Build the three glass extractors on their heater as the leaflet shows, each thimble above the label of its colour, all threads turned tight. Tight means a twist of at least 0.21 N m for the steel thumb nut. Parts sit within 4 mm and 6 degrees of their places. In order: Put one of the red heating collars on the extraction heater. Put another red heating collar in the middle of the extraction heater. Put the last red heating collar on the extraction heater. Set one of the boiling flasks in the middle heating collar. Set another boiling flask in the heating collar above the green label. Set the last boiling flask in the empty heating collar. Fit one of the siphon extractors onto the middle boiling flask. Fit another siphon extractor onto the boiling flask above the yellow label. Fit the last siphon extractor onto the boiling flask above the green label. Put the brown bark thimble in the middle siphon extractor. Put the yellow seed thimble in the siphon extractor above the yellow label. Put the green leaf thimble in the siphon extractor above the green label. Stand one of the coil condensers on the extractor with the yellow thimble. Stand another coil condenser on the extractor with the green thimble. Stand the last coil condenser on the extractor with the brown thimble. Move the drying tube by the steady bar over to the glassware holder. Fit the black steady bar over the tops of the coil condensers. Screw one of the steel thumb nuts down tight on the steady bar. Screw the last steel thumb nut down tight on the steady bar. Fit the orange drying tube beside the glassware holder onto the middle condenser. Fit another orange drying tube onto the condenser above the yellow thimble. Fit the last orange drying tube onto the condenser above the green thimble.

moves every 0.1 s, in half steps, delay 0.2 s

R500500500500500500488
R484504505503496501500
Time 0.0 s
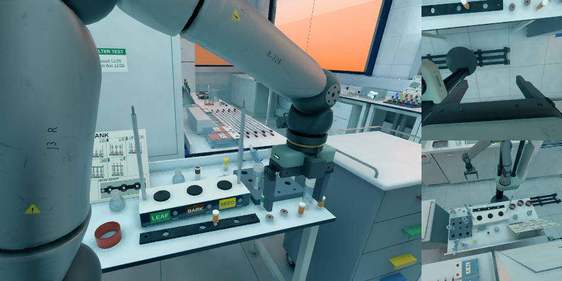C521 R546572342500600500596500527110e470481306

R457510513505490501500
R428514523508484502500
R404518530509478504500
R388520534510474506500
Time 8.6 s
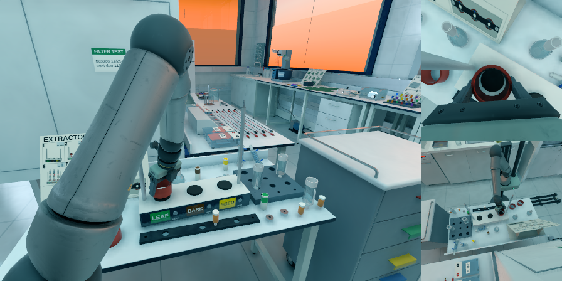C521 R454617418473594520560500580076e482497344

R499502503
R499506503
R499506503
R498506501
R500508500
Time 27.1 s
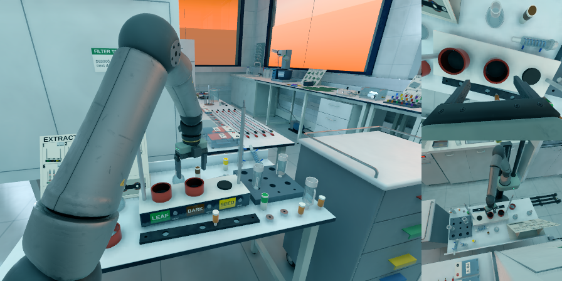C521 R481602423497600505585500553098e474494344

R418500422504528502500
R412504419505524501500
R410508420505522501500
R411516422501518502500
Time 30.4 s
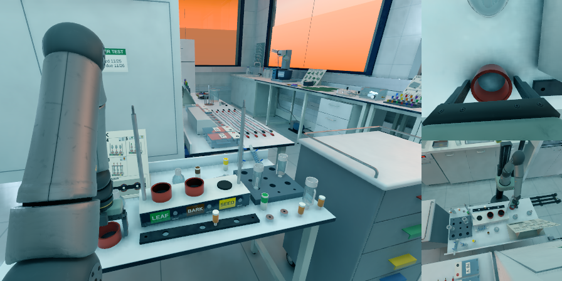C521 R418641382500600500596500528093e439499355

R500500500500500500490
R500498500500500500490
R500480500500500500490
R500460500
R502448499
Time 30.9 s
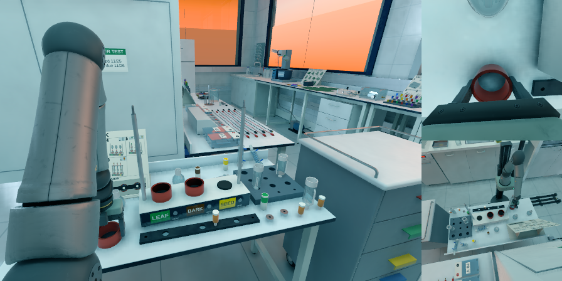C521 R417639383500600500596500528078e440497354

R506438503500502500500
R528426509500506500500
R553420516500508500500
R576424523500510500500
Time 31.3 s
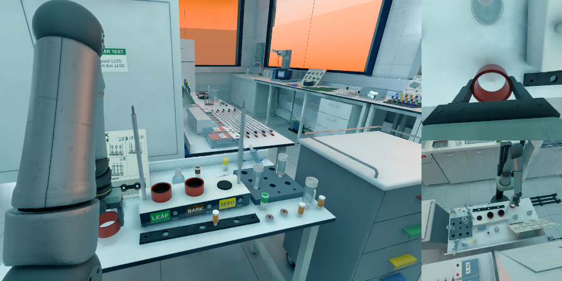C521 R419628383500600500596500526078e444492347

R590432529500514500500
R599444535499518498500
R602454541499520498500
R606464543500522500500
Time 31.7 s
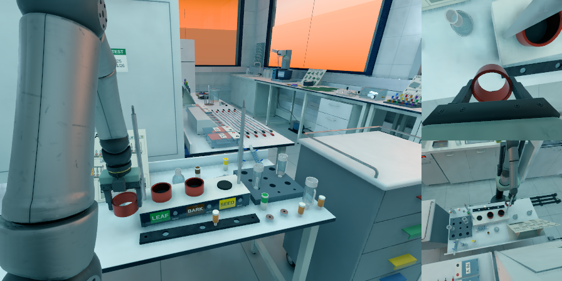C521 R437612388500600501598500517078e453485332

R609470546500524500500
R610478547500526500500
R610484550500528500500e543516526
R608490551501528497500e546520531
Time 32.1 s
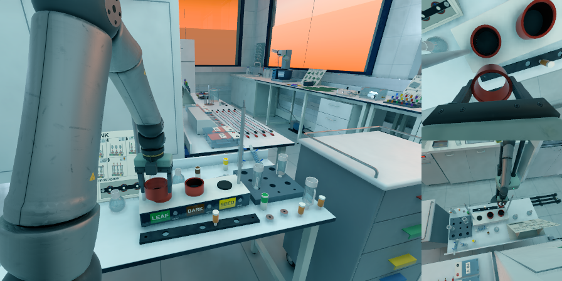C521 R460604398499600500600501500078e459485330

R607494554501528497500
R605498557500528500500
R603504563500526500500
R599514568502524499500
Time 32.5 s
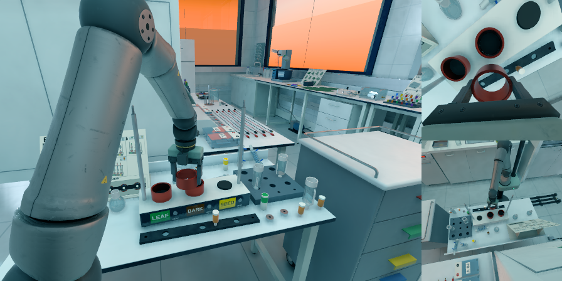C521 R484602410500600500598500478078e469489337

R590522573502524499500
R579532577502522499500
R567542579502518499500
R550548566502512499500
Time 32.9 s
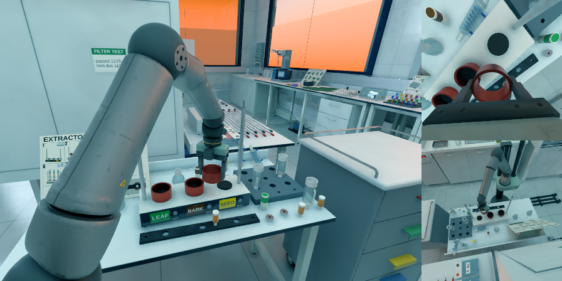C521 R508607427500600500591500458077e481503353

R534546547502508499500
R519534528502506499500
R506524515
R500512504
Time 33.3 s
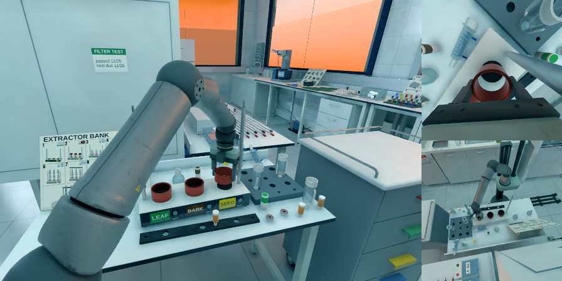C521 R516616438500600500588500452077e486514362

hold
hold
hold
hold
R500502500
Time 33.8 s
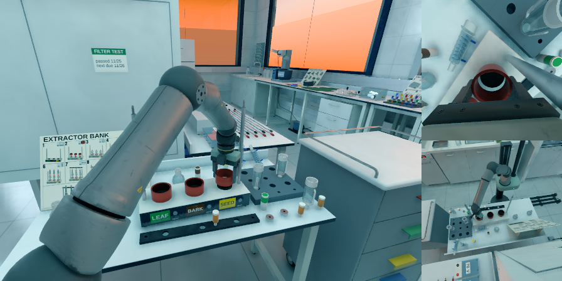C521 R516618439500600500587500451077e487516364

R500504500
R501506497
R500506496
R501506497
R500508500
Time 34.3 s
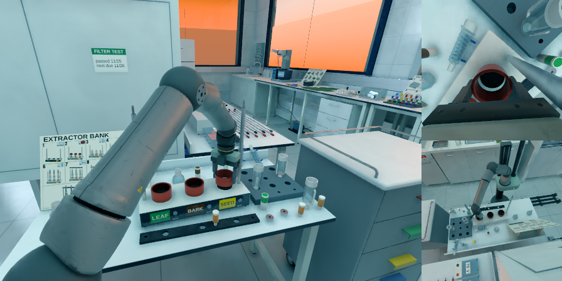C521 R516619438500600500587500452077e487517365

R500508500
R500508500
R500508500
R500508500
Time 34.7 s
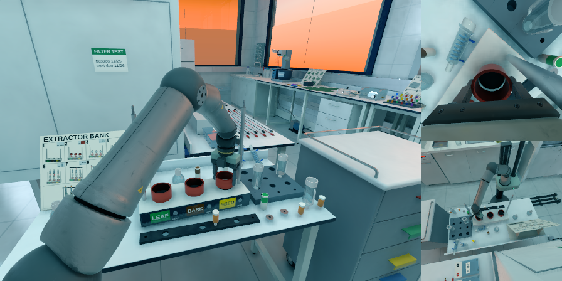C521 R516621438500600500587500452077e487517365

R500508500
R500508500
R500506500
hold
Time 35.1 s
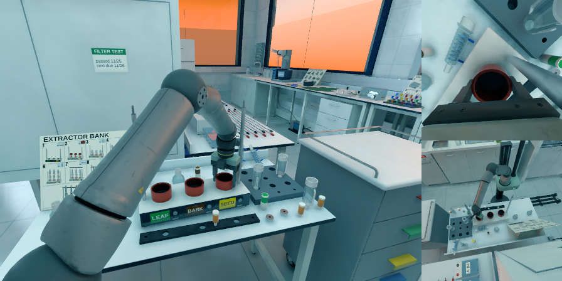C521 R516623438500600500587500452077e487518366

hold
R500500500500500500500
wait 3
R500500500500500500521
hold
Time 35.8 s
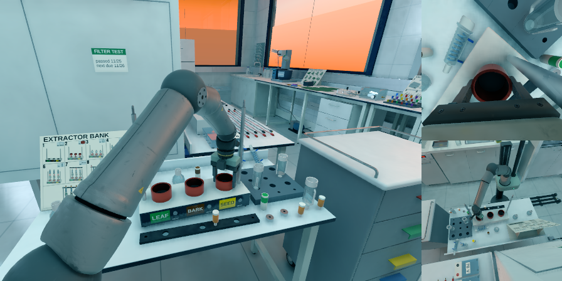C521 R516623438500600500587500452077e487518366

hold
hold
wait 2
R498476501
R496450500502498499500
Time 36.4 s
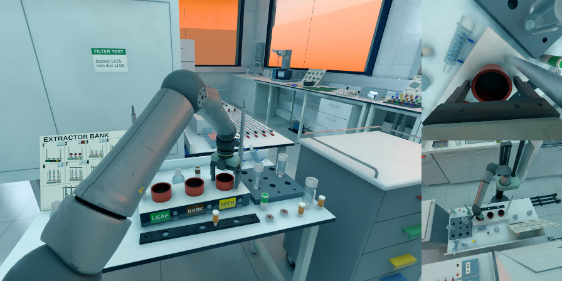C521 R516623438500600500587500452098e487518366

R488428500507492496500
R478422499511486496500
R459434501517480493500
R440458504523472491500
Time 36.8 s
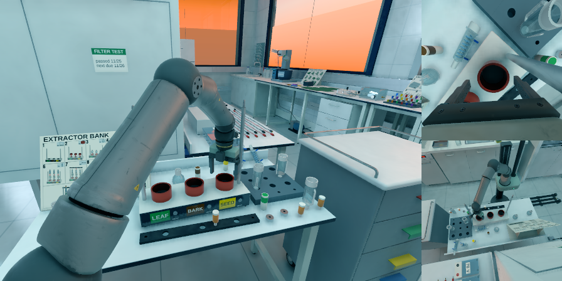C521 R515611438502600504589500455098e485513362

R414476515527466491500
R398486524528462493500
R388496534527462494500
R390506538526464497500
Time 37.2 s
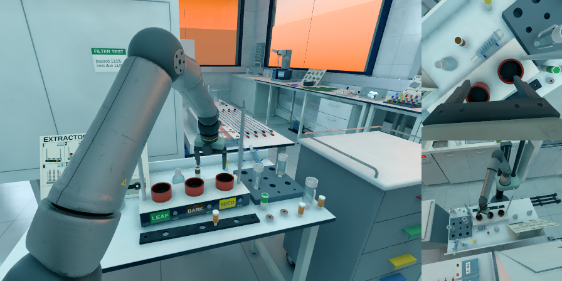C521 R499603440505597523597500477098e477501352

R396518544521468500500
R408526548517472502500
R425530546514478501500
R447526535510484501500
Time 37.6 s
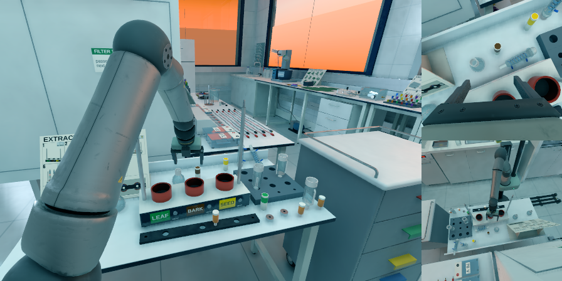C521 R476605450499592540600500503098e472498351

R464520525505490501500
R481514515504494500500
R492506507
hold
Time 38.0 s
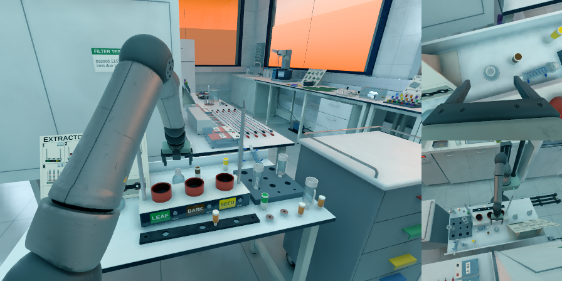C521 R465610457494589546599500514098e471503358

hold
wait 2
R498526513500500500460
R497552527500500500460
R496562533498500501472
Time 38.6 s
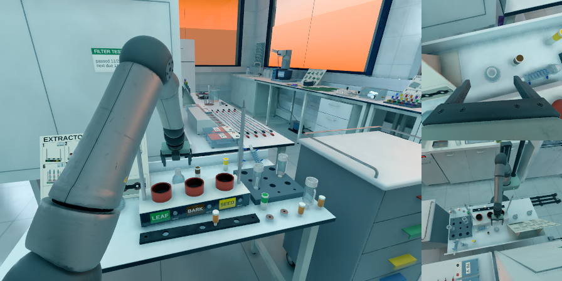C521 R464611457494588547599500515098e471503358

R497552527
R498540520
R498526513
R499512505
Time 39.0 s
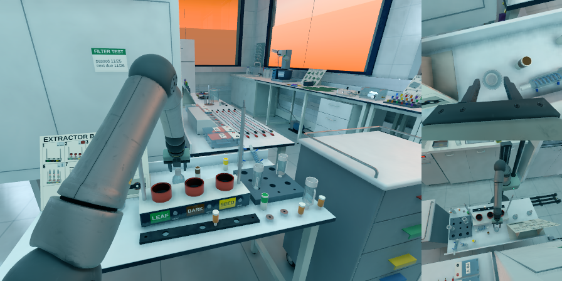C521 R463622463493589546599500515053e471512367

hold
hold
hold
R500500500500500500460
R500500500500500500460
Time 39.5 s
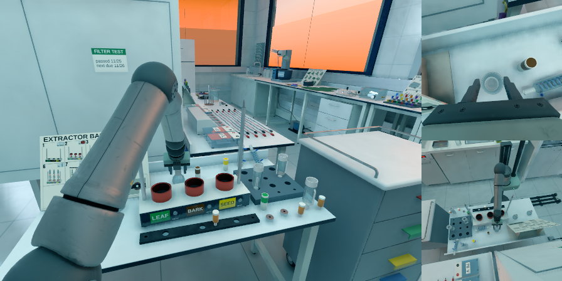C521 R463626465493589546599500515053e471515370

R500500500500500500461
hold
R500490500
R500470500
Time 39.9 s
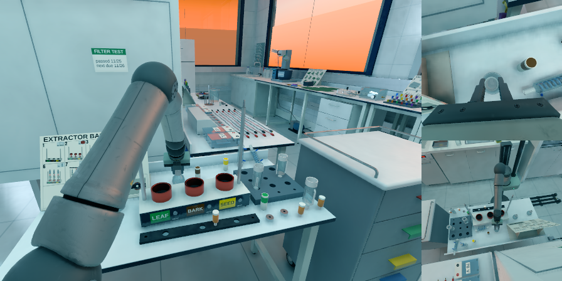C521 R463626465493589546599500515028e471515370

R500452500
R500442500
R504428491500498500500
R509408476500494500500
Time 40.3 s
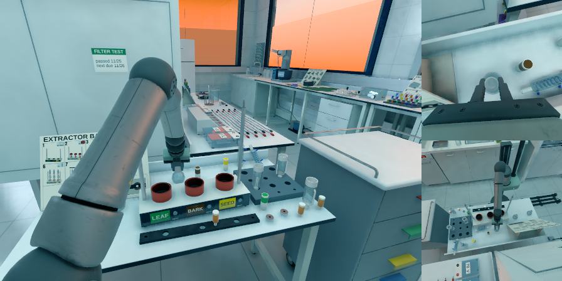C521 R463620465493588546599500515028e471512367

R517400458500492500500e526448429
R525404444500492500500e528446420
R535416429
R543434418498504501500
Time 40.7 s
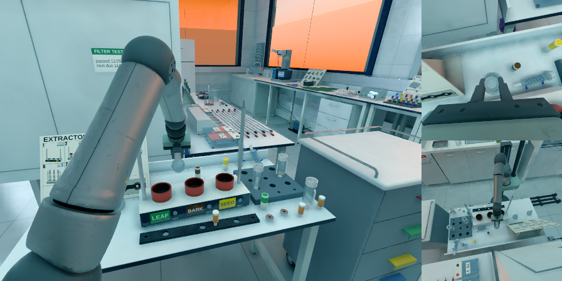C521 R466599458492588546598500519028e474499351

R552464414498510501500
R562498416
R559524427500504500500
R547538445
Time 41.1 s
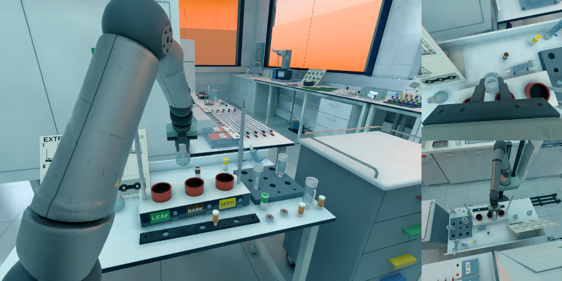C521 R474587443493588546599500516028e475491337

R529540467
R516532484
R505520493
hold
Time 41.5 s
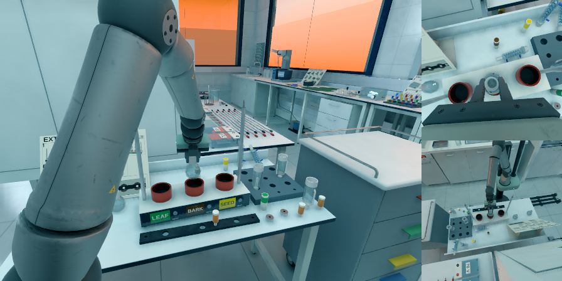C521 R485595430493588546599500515028e480490330

hold
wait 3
R500502500
R503504501
R503506501
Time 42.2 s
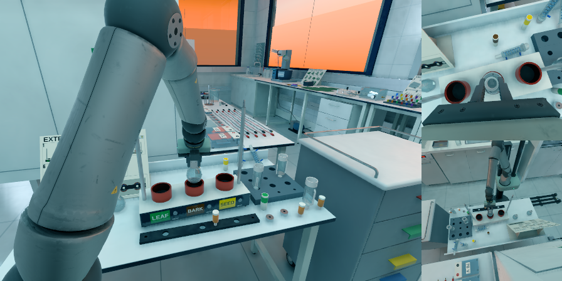C521 R485596429493588546599500515028e480490331

R500506500
R500508500
R500508500
R500510500
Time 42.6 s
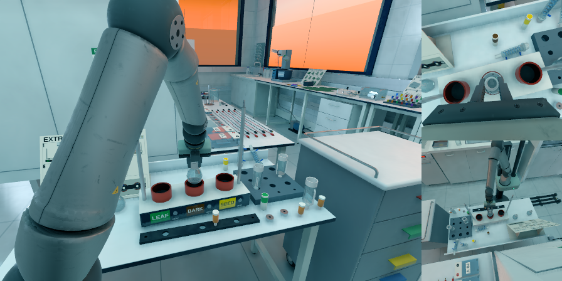C521 R486598430493588546599500515028e481490332

R499510498
R500510500
R500510500
R500510500
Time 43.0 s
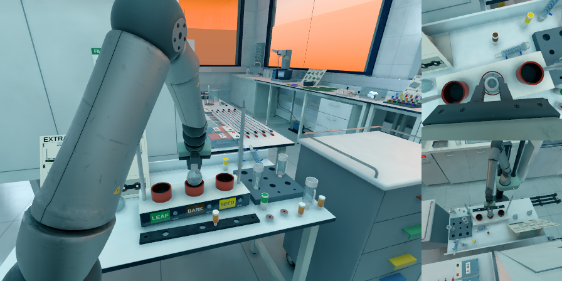C521 R486600430493588546599500515028e481491332

R500510500
R500508500
R500508500
R500510500
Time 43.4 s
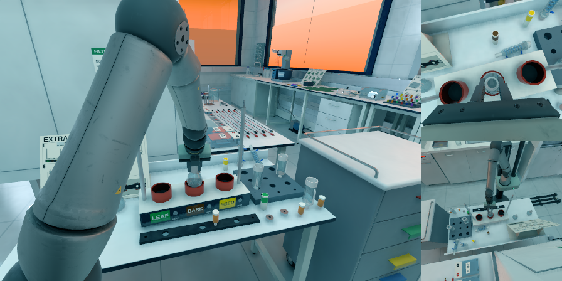C521 R486602430493588546599500515028e482492334

R500510500
R500510500
R500508500
R500510500
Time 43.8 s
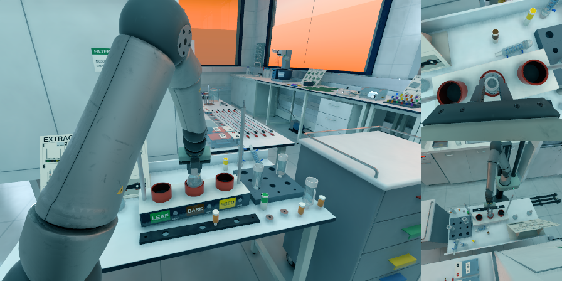C521 R486604430493588546599500515028e483492335

R500510500
R500506500
R500502500
hold
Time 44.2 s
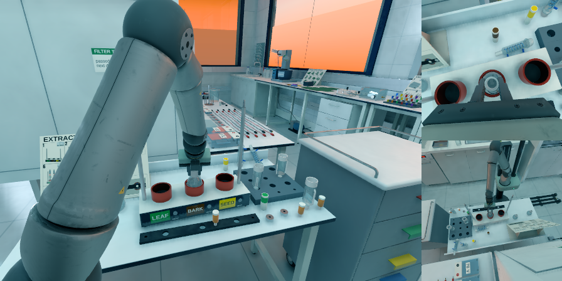C521 R486606430493588546599500515028e483493336

hold
R500502500500500500526
hold
hold
hold
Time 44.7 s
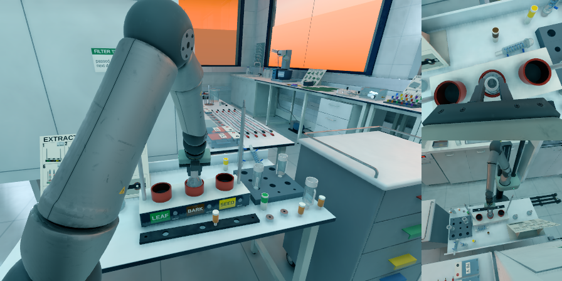C521 R486607429493588546599500515042e483493336

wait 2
R501476486
R502452467498498501500
R498442441496496500500
R492448426492494498500
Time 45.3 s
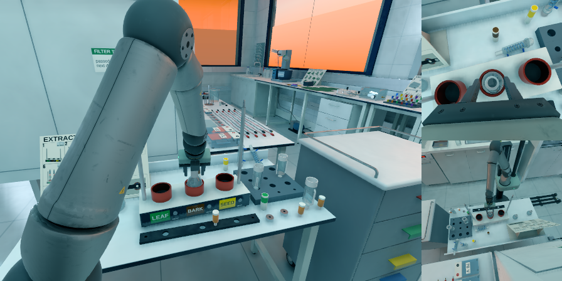C521 R486605429493588546599500515054e483492334

R482466420489490497500
R468488424487486498500
R441504434488482500500
R415512445490478499500
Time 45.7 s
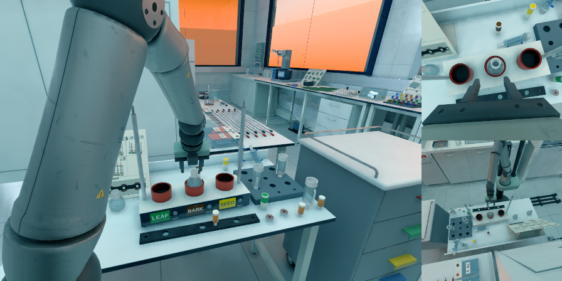C521 R484594414493591541598499519054e475485319

R397516458493474500500
R384518467495474499500
R381520474497474499500
R378520480498474501500
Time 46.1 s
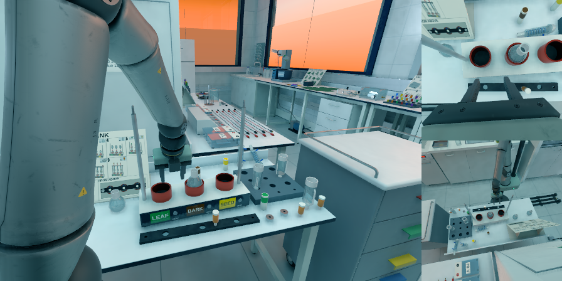C521 R464596400487594533593500537054e463481314

R380520484498474501500
R378520485500474500500
R379520487500474500500
R379520487498476501500
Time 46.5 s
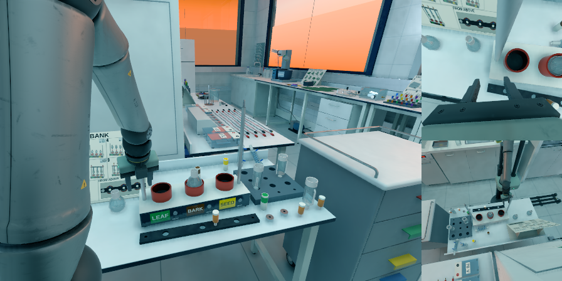C521 R440600396482594529585500553054e460481316

R378520489498480501500
R379518494500482500500
R381516497500488500500
R383514501500494500500
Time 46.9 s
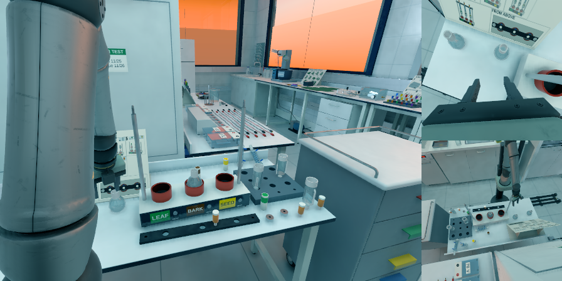C521 R413605393478594524574500567054e456483325

R383514505501500502500
R386512510501506502500e431520537
R401508513501512502500e435520528
R423504514503514501500
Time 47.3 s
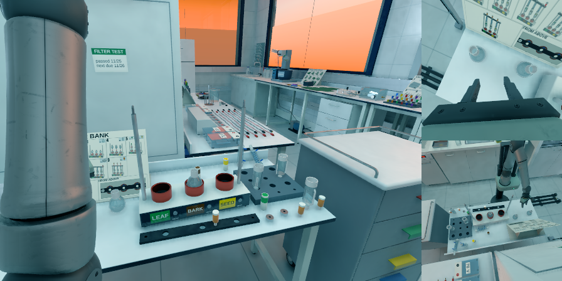C521 R387608394476594523571500571054e443487335

R447502512503512501500
R468502509500510500500
R487500505
hold
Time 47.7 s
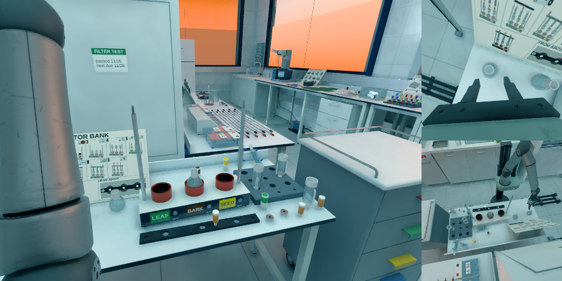C521 R369610397478594526577500564054e431490340

R500500500
hold
hold
hold
R495528507
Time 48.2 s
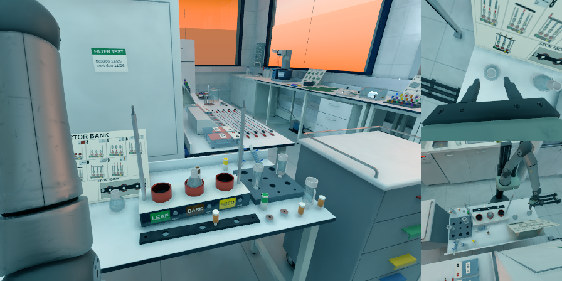C521 R367610397479594527578500562054e429491340

R489556513
R486566515
R487558514
R490544510
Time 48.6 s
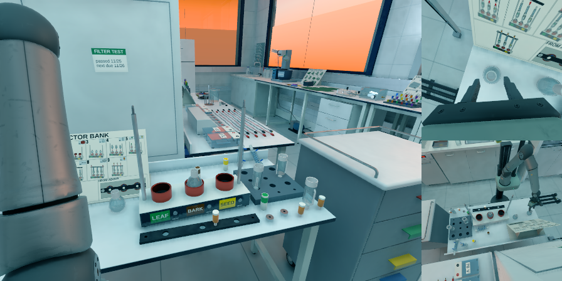C521 R366618399479594526578500562054e425494344

R492528507
R498512504
hold
hold
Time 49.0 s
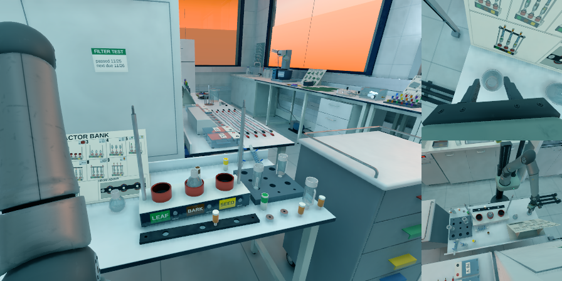C521 R364626401479594526578500562054e418499349

hold
R500500500500500500460
R500500500500500500460
R500500500500500500464
hold
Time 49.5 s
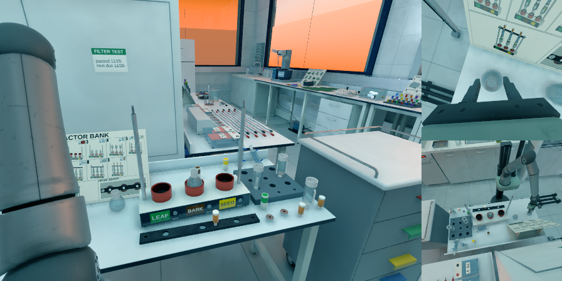C521 R364626402479594527578500562036e418500349

R500490500
R500472500
R500454500
R502444499
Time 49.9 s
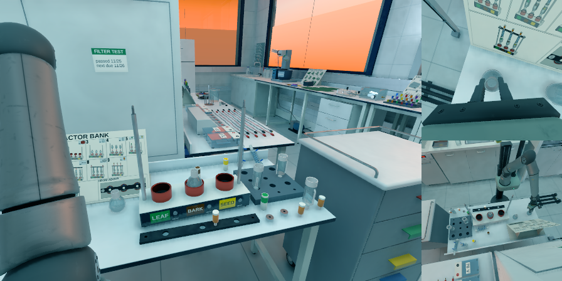C521 R364626402479594526578500562028e419499349

R515438494500504500500
R537430484500508500500
R559428475500512500500
R579432468500514500500
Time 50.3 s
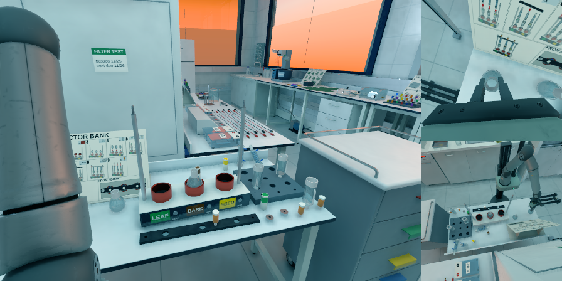C521 R366612401480594527580500560028e428491341

R593440465500516500500
R602448469500516500500
R606458476497516499500
R612464482497514499500
